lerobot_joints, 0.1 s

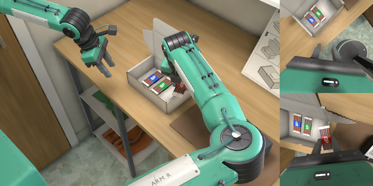R joints 98 25 -99 87 90 -76 42, 679 -77 117, 18 7 -98, 33 -94 -1, 35. L joints 111 45 -106 117 94 -64 13, 548 133 163, 22 -25 -94, -84 -53 -6, 38. Torso joints 547. Base. Camera 122 -513 909, 42 50 -76, 69 -72 -9
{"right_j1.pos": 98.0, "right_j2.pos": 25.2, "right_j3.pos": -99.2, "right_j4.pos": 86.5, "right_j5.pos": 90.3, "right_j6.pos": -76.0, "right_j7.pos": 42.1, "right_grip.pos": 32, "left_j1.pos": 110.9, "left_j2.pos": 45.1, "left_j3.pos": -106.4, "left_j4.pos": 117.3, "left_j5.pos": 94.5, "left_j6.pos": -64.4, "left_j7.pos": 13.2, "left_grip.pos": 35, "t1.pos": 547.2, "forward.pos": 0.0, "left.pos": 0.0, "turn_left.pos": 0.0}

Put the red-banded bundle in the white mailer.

{"right_j1.pos": 97.9, "right_j2.pos": 18.3, "right_j3.pos": -99.5, "right_j4.pos": 80.8, "right_j5.pos": 88.9, "right_j6.pos": -78.3, "right_j7.pos": 60.4, "right_grip.pos": 24, "left_j1.pos": 110.9, "left_j2.pos": 45.1, "left_j3.pos": -106.4, "left_j4.pos": 117.4, "left_j5.pos": 94.4, "left_j6.pos": -64.3, "left_j7.pos": 13.3, "left_grip.pos": 35, "t1.pos": 547.2, "forward.pos": 0.0, "left.pos": 0.0, "turn_left.pos": 0.0}
